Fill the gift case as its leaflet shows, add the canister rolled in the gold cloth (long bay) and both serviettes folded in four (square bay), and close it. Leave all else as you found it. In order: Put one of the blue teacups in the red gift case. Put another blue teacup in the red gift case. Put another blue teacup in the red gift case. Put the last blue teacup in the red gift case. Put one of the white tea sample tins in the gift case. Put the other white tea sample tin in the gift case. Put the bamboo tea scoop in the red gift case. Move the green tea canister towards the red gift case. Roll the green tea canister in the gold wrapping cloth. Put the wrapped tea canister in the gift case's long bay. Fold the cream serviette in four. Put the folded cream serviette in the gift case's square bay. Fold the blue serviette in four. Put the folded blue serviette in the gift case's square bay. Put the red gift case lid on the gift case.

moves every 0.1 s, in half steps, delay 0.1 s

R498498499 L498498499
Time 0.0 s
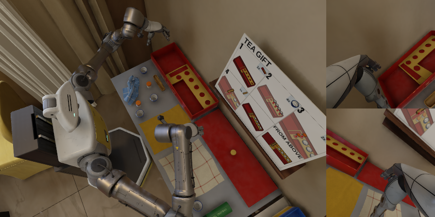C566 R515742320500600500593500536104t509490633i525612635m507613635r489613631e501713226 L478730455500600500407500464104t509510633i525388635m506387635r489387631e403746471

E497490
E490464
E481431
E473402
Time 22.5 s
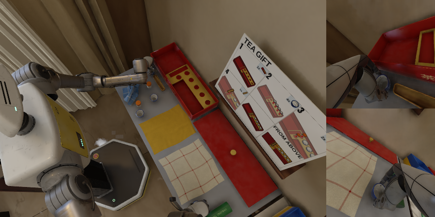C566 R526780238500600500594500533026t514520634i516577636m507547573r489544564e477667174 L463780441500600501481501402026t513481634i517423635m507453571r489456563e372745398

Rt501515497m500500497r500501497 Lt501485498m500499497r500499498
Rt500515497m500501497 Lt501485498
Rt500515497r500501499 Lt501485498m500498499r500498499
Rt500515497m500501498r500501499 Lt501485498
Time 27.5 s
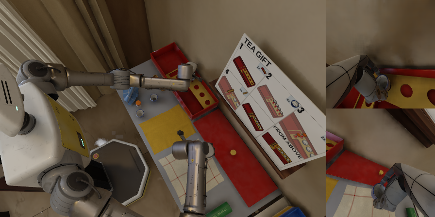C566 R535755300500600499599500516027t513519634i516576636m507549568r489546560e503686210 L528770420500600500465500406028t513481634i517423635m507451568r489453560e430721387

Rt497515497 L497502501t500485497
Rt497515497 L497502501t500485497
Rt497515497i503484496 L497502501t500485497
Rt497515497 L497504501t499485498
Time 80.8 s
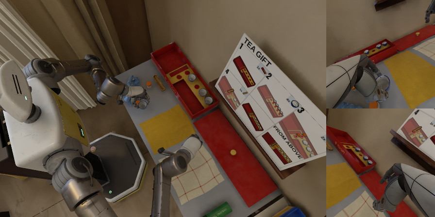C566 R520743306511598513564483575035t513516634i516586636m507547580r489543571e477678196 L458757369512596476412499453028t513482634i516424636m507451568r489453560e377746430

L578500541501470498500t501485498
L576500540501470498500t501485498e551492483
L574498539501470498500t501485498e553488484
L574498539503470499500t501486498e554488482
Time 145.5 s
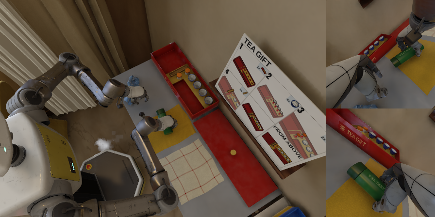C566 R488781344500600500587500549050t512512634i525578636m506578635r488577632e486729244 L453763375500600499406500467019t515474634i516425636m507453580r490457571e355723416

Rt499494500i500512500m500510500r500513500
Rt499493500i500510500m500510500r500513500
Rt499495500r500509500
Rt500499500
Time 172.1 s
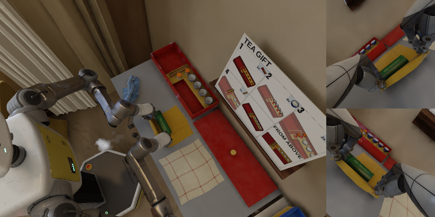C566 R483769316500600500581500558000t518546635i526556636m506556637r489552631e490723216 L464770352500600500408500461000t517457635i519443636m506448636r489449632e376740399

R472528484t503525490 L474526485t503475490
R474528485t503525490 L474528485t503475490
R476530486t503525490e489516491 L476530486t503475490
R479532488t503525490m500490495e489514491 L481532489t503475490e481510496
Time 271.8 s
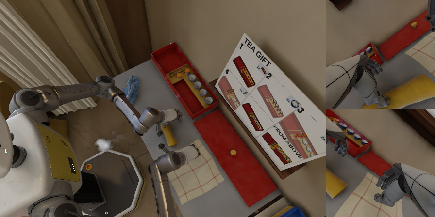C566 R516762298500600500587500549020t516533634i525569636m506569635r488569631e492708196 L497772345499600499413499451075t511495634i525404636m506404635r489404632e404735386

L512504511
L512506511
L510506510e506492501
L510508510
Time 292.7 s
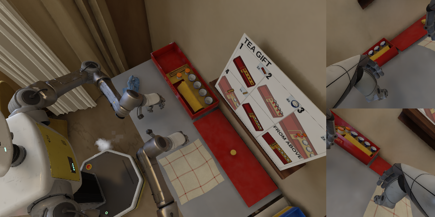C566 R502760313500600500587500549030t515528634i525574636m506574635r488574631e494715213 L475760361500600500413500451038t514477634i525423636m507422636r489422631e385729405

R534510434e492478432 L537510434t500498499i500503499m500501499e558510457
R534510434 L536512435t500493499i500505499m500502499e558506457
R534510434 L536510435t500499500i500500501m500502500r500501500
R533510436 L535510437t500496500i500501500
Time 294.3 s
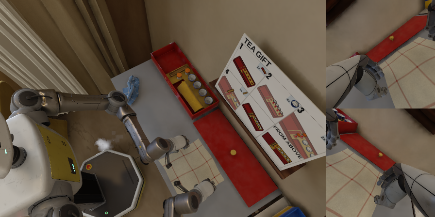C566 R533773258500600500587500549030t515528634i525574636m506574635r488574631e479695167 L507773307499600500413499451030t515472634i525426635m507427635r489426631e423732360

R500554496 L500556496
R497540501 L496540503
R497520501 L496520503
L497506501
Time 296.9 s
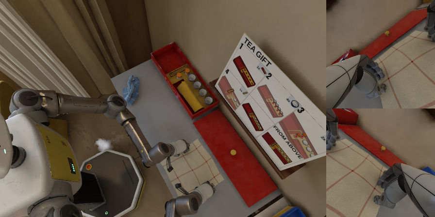C566 R534785257500600500587500549030t515528634i525574635m506574635r488574631e477703168 L508785306500600500413500451017t516463632i525431634m507429634r489431631e421736356

Li500494502m500496502
Li500494502m500495502
Rt500502500i500498500m500499500r500498500 Lt500502501i500497501m500499501r500502500
Rt501505500i500495500m500496500r500495500 Lt501496500i500502500m500504500r500505500
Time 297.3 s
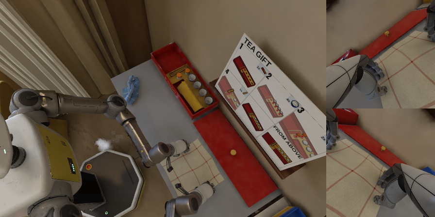C566 R533785257500600500587500549030t515528634i525574636m506574635r488574631e477703168 L508785305500600500413500451027t515471634i524428635m506428635r489426631e421736356

Rr500495500 Lt501495500i500504500
Rt501505500i500494500m500495500r500495500 Lm500505500r500505500
Rt501504500i500494500m500495500r500495500 Lt501495500i500504500m500505500r500505500
Rt501504500i500494500m500495500r500495500 Li500504500m500505500r500505500
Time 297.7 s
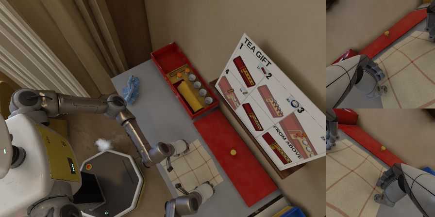C566 R533784257500600500587500549020t516533634i525568636m506569635r488568631e477703168 L508785305500600500413500451020t515468634i524431635m506432635r489433631e421736356

Rt501504500i500494500m500495500r500495500 Lt501495500i500504500m500505500r500505500
Rt501504500i500494500m500495500r500495500 Lt501494500i500505500m500505500r500505500
R498502499t501504500i500493499m500495500r500494500 Lt501493500i500505500m500505500r500505500
Rt501505500i500493499m500495500r500494500 L499504502t501492499i500505500m500505500r500505500
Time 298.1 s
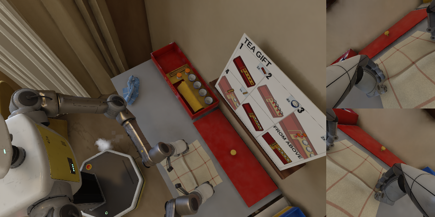C566 R534784257500600500587500549010t516536634i525562636m506563635r488562632e477703168 L508784305500600500413500451014t516467635i524436635m506438635r489438631e422736356

Ri500494500m500495500r500494500 Lt502491499i500505500m500505500r500505500
Rt501505500i500495500m500495500r500494500 Lt502491499i500505500m500505500r500505500
Rt501505500i499495499m500495500r500495500 Li500506500m500505500r500505500
Rt501505500m500495500 Lt501494500i500506500m500505500r500504500
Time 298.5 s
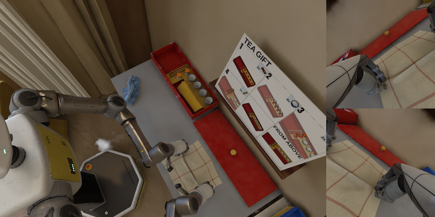C566 R534784257500600500587500549000t517541635i526555636m506557635r488555632e477703168 L508784305500600500413500451001t517460635i525441636m506444635r489445631e422736355

Rt500503499m500499499 Lt501493499i500507498
Rt501511496i498493497m500496498 L497506501t501494498i499505498m500503499
Rt502519493i497489496m499494497 Lt502485495i499507497m500505497
Rt503525490i496486494m499492496 Lt503477491i498509496m499507496
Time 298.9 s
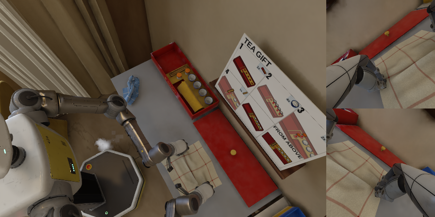C566 R534784257500600500587500549000t517541635i525553635m507556636r488552632e477703168 L508784305500600500413500451000t517458635i525449635m507447636r489448631e422736356

Rt503525490 Lt503474490i497510496m499507497
Rt503524491 Lt503474490
Rt503523491 Lt503475490
R497504501t503523491m500494497 Lt503476490i497512495
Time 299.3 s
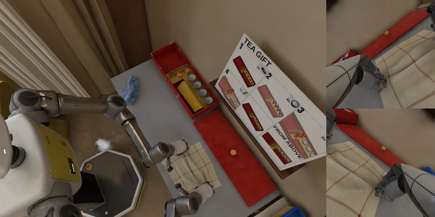C566 R534784257500600500587500549000t517543635i523554635m506554635r488552632e477703168 L508784305500600500413500451000t517456635i524448635m506451635r489449631e422736355

Rt503523491 Lt503476490
Rt503523491 Lt503476490
Rt503523491 Lt503476490
Rt503523491 Lt503476490
Rt503523491 L496506503t503476490
R498502499t503523491 Lt503476490
Rt503523491 Lt503476490
Rt503523491 Lt503476490
R497504501t503523491 Lt503476490
Rt503523491 Lt503476490
Rt503523491 Lt503476490
Rt503523491 Lt503476490
Rt503523491 Lt503476490
Rt503523491 Lt503476490
Rt503523491 Lt503476490
R499502502t503523491 L499504502t503476490
R499498502t503523491 L499502502t503476490
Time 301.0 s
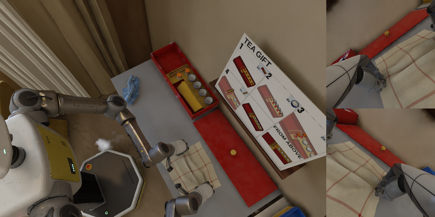C566 R533784257500600500587500549000t517543635i523554636m506554635r488552632e477703169 L508785305500600500413500451000t517456635i522447635m506451635r489449631e422736355

R497494501t503523491 L497496501t503476490
R498486499t502523491 L497488501t503476490
R497480501t502523491 L497480501t503476490
R497476501t502523491 L496476500t503476490
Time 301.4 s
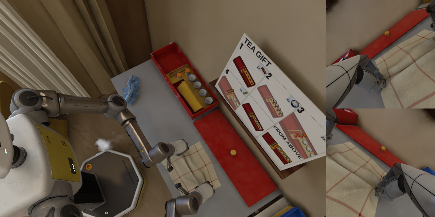C566 R534784257500600500587500549000t517543635i523553635m506554635r488552632e477703168 L508784305500600500413500451000t517456635i522447635m506451635r489449631e422736356

R497474501t502523491 L496476500t503476490
R497476501t502523490 L497478501502500501500t503476490
R498478503t502523490 L497478501t500498499i503499500m500495500r500496500
R498480503t502523491 L497482498i503498500
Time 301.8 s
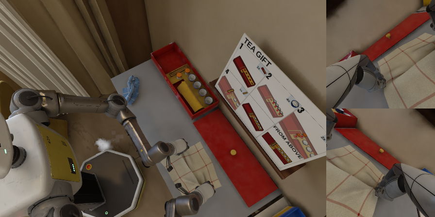C566 R534779257500600500587500549000t517543635i523553635m506554635r488552632e478699167 L508779305500600500413500451000t517456635i522447635m506451635r489449631e423735356

R497484501t502523491 L497486501t501495499i502500500
R498490499t503523491 L497490501t501487496i499504498m500501499
Rt503523491 Lt501493498i500500499m500500501
Rt503523491 Lt501496499i500499500
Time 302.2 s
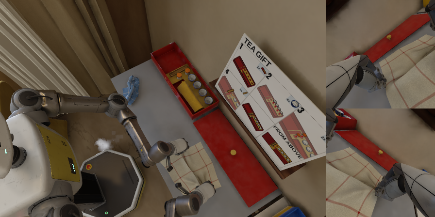C566 R534776258500600500587500549000t517543635i523553635m506554635r488552632e478698167 L508776305499600501413500451000t517457635i525447635m506446635r489445631e423734356

Rt502523491 Lt501497499i500498500
Rt502523490 Lt501497499m500499500
Rt502523490 Li501498500
Rt502523491 Li501498500
Rt503523491
Rt503523491
Rt503523491
Rt503523491
Rt502523491
Rt502523490
Rt502523490 Li501497500
Rt502523491
Rt503523491
Rt503523491 Lt501497499
Rt503523491
Rt503523491 L498498499t500499499i502492502m500499500r500498500
Rt503523491 L499498497t499509500i502487502m500489501r500490501
Rt502523490 L500496496t497520500i501478502m500477501r500478501
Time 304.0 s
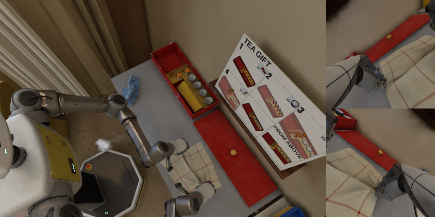C566 R534776258500600500587500549000t517543635i523553635m506554635r488552632e478698167 L508776305499600501413500451000t517457635i525446635m506445635r489444631e423734356

Rt502523490 L504496493t496523500i501476501m500476500r500475500
Rt502523491 L505496491498502499500i500481498r500484499
Rt503523491 L503496490t499507499i499489498
Rt503523491 L502500492499500497500i499496498
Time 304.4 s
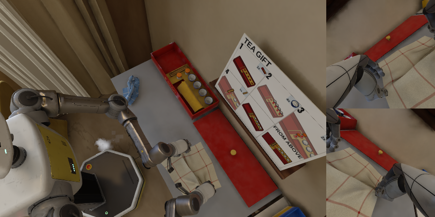C566 R534776258500600500587500549000t517543635i523553635m506554635r488552632e478698167 L509776303499600500413500451042t514479635i527422637m506420636r489419632e424733355

Rt503523491 L503504495i499499499
Rt503523491 L502506497
Rt503523491 L502508497t500499500i499501500
Rt502523490 L500510496
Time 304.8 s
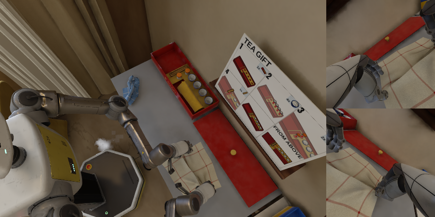C566 R534776258500600500587500549000t517543635i523553635m506554635r488552632e478698167 L510777302500600500413500451047t513481634i525418635m506419636r489418631e424733353

Rt502523490 L499510497
Rt502523491 L498508499
Rt503523491 L498510499e504496497
Rt503523491 L498510499
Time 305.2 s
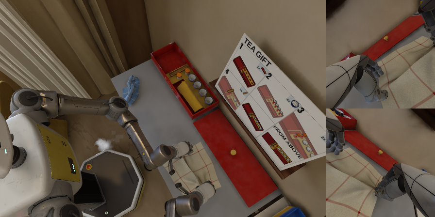C566 R534776258500600500587500549000t517543635i523553635m506554635r488552632e478698167 L511779301500600500413500451045t514480634i525419635m506419636r489418631e424734352

Rt503523491 L497510501
Rt503523491 L497508501
Rt503523491 L497508501
Rt502523490 L497508501
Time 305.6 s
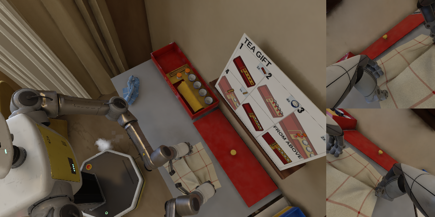C566 R534776258500600500587500549000t517543635i523553635m506554635r488552632e478698167 L511782301500600500413500451045t514480634i525419635m506419636r489418631e424734352

Rt502523490 L497508501
Rt502523491 L497504501
Rt503523491
Rt503523491
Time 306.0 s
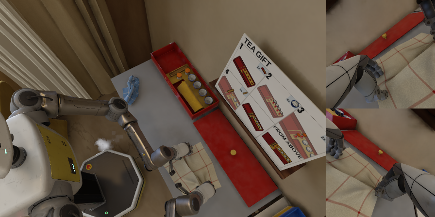C566 R534776258500600500587500549000t517543635i523553635m506554635r488552632e478698167 L511784301500600500413500451045t514480634i525419635m506419636r489418631e424735351

Rt503523491
Rt503523491
Rt503523491 L497500501
Rt502523490
Rt502523490 L497500501
Rt502523491 L497500501
Rt503523491 L497502501
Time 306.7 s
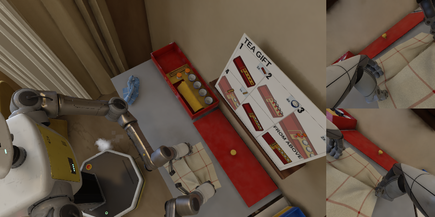C566 R534776258500600500587500549000t517543635i523553635m506554635r488552632e478698167 L511784301500600500413500451045t514480634i525419635m506419636r489418631e424735351

Rt503523491 L497502501
Rt503523491
Rt503523491 L497502501
Rt503523491
Rt502523490 Lm500499500
Rt502523490
Rt502523491
Rt503523491
Rt503523491
Rt503523491 Li501499500
Rt503523491 Lt500497500i500503500m500502500r500503500
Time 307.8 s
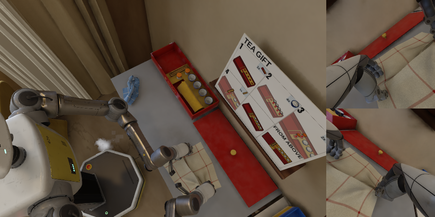C566 R534776258500600500587500549000t517543635i523553635m506554635r488552632e478698167 L511785301501600500413501452045t514480634i525419635m506418635r489418631e424735351

Rt503523491 Lt501496500i500505500m500504500r500505500
Rt502523490 L497502501m500504500r500505500
Rt502523490 Lt501496500i500505500m500504500r500505500
Rt502523491 L497504501t501496500i500505500m500504500r500505500
Rt503523491 Li500505500m500504500r500505500
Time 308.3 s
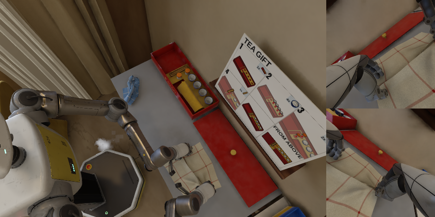C566 R534776258500600500587500549000t517543635i523553635m506554635r488552632e478698167 L511785301501600500413501452037t514477634i525424635m506423635r489425631e424735351

Rt503523491 Lt501496500i500505500m500504500r500505500
Rt503523491 Lt501496500i500505500m500504500r500505500
Rt503523491 Lt501496500i500505500m500504500r500505500
Rt503523491 L496502503t501496500i500505500m500504500r500505500
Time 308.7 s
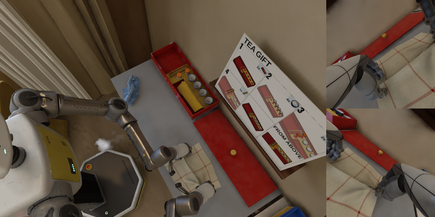C566 R534776258500600500587500549000t517543635i523553635m506554635r488552632e478698167 L511785301501600500413501452029t515474634i525429635m506428635r489430631e424735351

Rt502523490 Lt501496500i500505500m500504500r500505500
Rt502523490 Lt501496500i500505500m500504500r500505500
Rt502523491 L497504501t501496500i500505500m500504500r500505500
Rt503523491 Lt501495500i500506500m500504500r500505500
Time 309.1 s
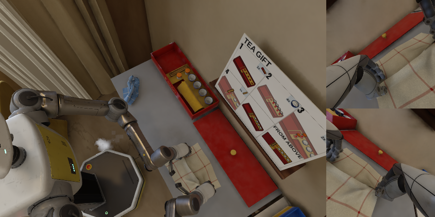C566 R534776258500600500587500549000t517543635i523553635m506554635r488552632e478698167 L511784301501600500413501452020t515470634i525435636m506433635r489437631e424735351

R497498501t503523491 Li500506500m500504500r500505500
Rt503523491 Lt501495500i500506500m500504500r500506500
Rt503523491 Lt501495500i500506499m500504500r500506500
Rt503523491 L495504502t501495500i500507499m500505500r500506500
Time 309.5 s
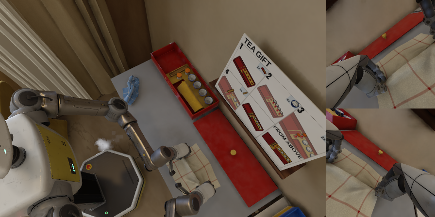C566 R534776258500600500587500549000t517543635i523553635m506554635r488552632e478698167 L511784301501600500413501451010t516465634i525441636m506438635r489443632e424735351

Rt502523490 Lt501495500i500506499m500505500
Rt502523490 L496502503t501495500m500505500
Rt502523491 Lt501494500m500505500
Rt503523491 Lt501493500m500505500
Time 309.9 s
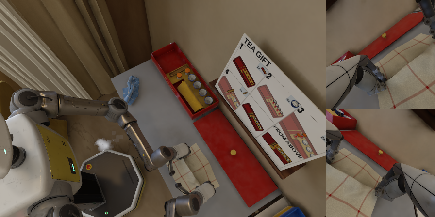C566 R534776258500600500587500549000t517543635i523553635m506554635r488552632e478698167 L511784301501600500413500452000t517461635i526447635m506444635r489449632e424735351

Rt503523491 Lt501492499i499502499m500504500
Rt503523491 Lt502491499
Rt503523491 Lt501491498m500502499
Rt503523491 Lt502484495i498506498m500504498
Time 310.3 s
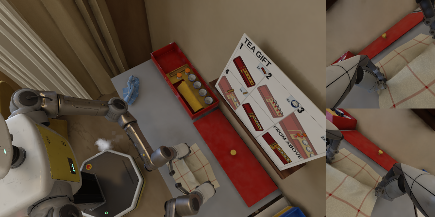C566 R534776258500600500587500549000t517543635i523553635m506554635r488552632e478698167 L511784301501600500412500452000t517460636i525447635m506447636r489449632e424735351

Rt502523490 Lt503476491i497511496m499507496
Rt502523490 Lt503473489i497513495m499508496
Rt502523490 Lt503477490
Rt503523491 Lt502478490i496511495
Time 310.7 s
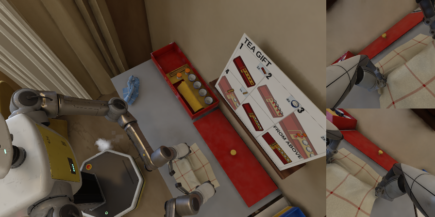C566 R534776258500600500587500549000t517543635i523553635m506554635r488552632e478698167 L511784301500600500413500452000t518454635i525448635m506448635r489449632e424735351

Rt503523491 Lt502478491
Rt503523491 Lt502478491
Rt503523491 Lt502478491
Rt503523491 Lt502479491
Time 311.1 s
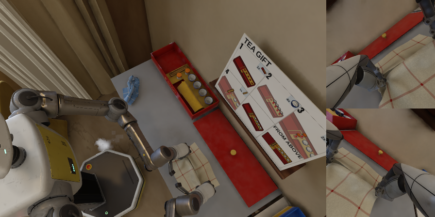C566 R534776258500600500587500549000t517543635i523553635m506554635r488552632e478698167 L511784301501600500412500452000t518453634i524445636m506452634r489449632e424735351

Rt503523491 Lt502479491i497515494
Rt503523490 Lt502479491
Rt503523490 Lt502479491
Rt503523491 Lt502479491
Rt503523491 L497504501t502479491
Rt503523491 Lt502479491
Rt503523491 L497502501t502479491
Rt503523491 Lt502479491
Rt503523491 Lt502479491
Rt503523490 Lt502479491
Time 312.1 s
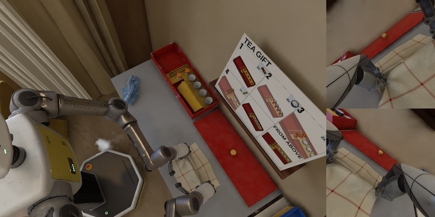C566 R534776258500600500587500549000t517543635i523553635m506554635r488552632e478698167 L511785301501600500413500452000t518452634i526446636m506452634r489449632e423735351

Rt503523490 Lt502479491
Rt503523491 Lt502479491
Rt503523491 Lt502479491
Rt503523491 Lt502479491
Rt503523491 Lt502479491
Rt503523491 Lt502479491
Rt503523490 Lt502479491
Rt503523490 L497496501t502479491
Rt503523491 L497494501t502479491
Rt503523491 L499490502t502479491
Rt503523491 L497482501t502479491
Rt503523491 L497478501t502479491
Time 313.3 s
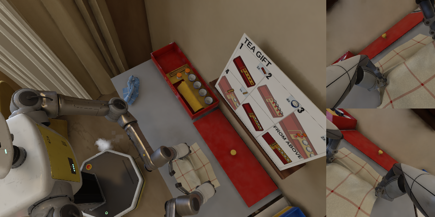C566 R534776258500600500587500549000t517543635i523553635m506554635r488552632e478698167 L511783301500600500413500451000t518452634i526446636m506452634r489449632e424735351

Rt503523491 L497476501t502479491
Rt503523491 L497476501t502479491
Rt503523490 L496476500499500502500t502479491
Rt503523490 L496480500t502479491
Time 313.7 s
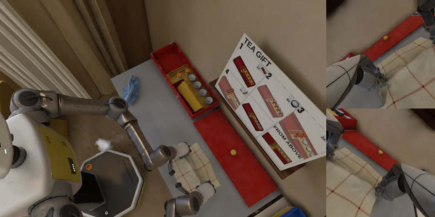C566 R534776258500600500587500549000t517543635i523553635m506554635r488552632e478698167 L511779301501600500413500451000t518452634i526446636m506452634r489449632e424734352

Rt503523490 L497484501t500502501i499499500m501493502r500496500
Rt503523491 L498488499
Rt503523491 Lt500501500
Rt503523491 L497496501t500501500
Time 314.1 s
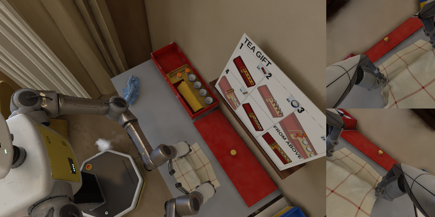C566 R534776258500600500587500549000t517543635i523553635m506554635r488552632e478698167 L510776301500600499413499451000t518454635i526445636m506450634r489446632e425733352

Rt503523491 Lt500500499i500499500
Rt503523491
Rt503523491
Rt503523490 Lt501497499i500499500
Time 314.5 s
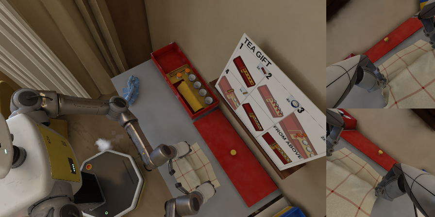C566 R534776258500600500587500549000t517543635i523553635m506554635r488552632e478698167 L510776301500600500413499451000t517457635i525447635m507446635r489445632e425733352

Rt503523490 Lt501496499
Rt503523491
Rt503523491
Rt503523491 Lt501497499i501498500
Rt503523491
Rt503523491 Li501497501
Rt503523491 Li501497501
Rt503523490 Li500498500
Rt503523490 Lt501497499m500501500
Rt503523491
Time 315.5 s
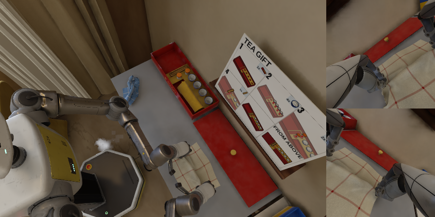C566 R534776258500600500587500549000t517543635i523553635m506554635r488552632e478698167 L510776301500600500413499451000t517456634i525446636m507445635r489445632e425733352

Rt503523491
Rt503523491 Lt501497499i501498500
Rt503523491
Rt503523491 Li501497500
Rt503523490 Lt501498498
Rt503523490 Lt500498498
Rt503523491 Lt501497499i500498500m500500499
Rt503523491 Lt501495499i500498500
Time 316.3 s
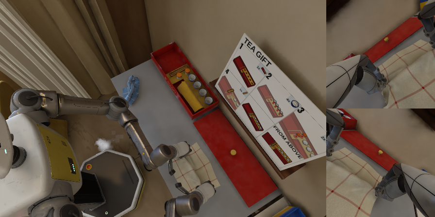C566 R534776258500600500587500549000t517543635i523553635m506554635r488552632e478698167 L510776301500600500413499451000t517457634i525447635m507446635r489445632e425733352

Rt503523491 L494498499
Rt503523491 L489498496500498500500i501498500
Rt503523491 L479498493i501498500
Rt503523491 L469498490t501496499
Rt503523490 L463498488i501497500e493508505
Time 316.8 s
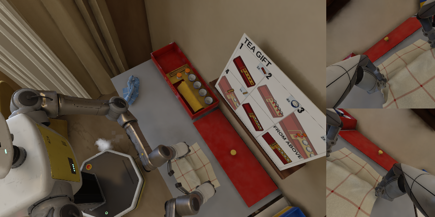C566 R534776258500600500587500549000t517543635i523553635m506554635r488552632e478698167 L508776300500600500413499451000t517457634i525447635m507446635r489445632e424734352

Rt503523490 L461500487i501497500
Rt503523491 L463504488502500501500i501497500
Rt503523491 L466510488i500497500
Rt503523491 L474518490t501497498i500497500
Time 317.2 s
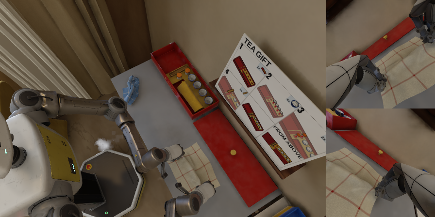C566 R534776258500600500587500549000t517543635i523553635m506554635r488552632e478698167 L500776297500600500413500451000t517456634i526447635m507446635r489445632e421738353

Rt503523491 L481528494500500500500i501497500
Rt503523491 L490530497i501497500
Rt503523490 L494526499i501497500
Rt503523490 L496516500i501497500
